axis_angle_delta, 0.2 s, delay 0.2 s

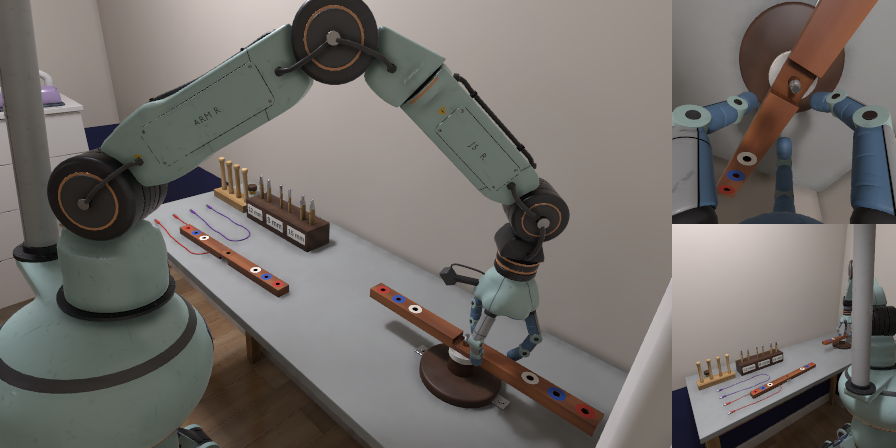R 366 -434 86, -3 4 -100, 100 -4 -3, 58, tips 0 -38 147, 32 19 147, -32 19 146. Base. Camera -211 -629 575, 65 62 -44, 70 -71 3

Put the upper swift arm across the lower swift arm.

position: -0.7 5.2 4.2; rotation: -0.26 -0.27 0.93 0.5; gripper: 6.8; thumb: 0.0 -0.4 0.0; index: 0.4 0.3 0.0; middle: -0.4 0.3 0.0
